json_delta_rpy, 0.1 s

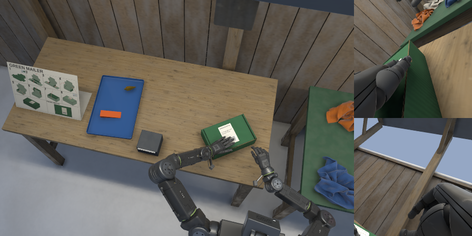R 545 50 957, 69 55 -46, 43 20 88, 10, tips 13 23 104, 13 55 105, 6 37 62, -8 34 55, -18 33 50. L 544 204 841, 19 -16 -97, -71 66 -25, 28, tips 46 -87 62, 22 -122 79, 3 -132 81, -16 -124 79, -33 -103 71. Base. Camera -110 252 2594, 41 12 -90, 23 -97 -2

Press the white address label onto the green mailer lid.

{"right": {"grip": 0.12}, "left": {"grip": 0.15, "index": {"index_x": 1.0, "index_y": 0.8, "index_z": 1.3}}}
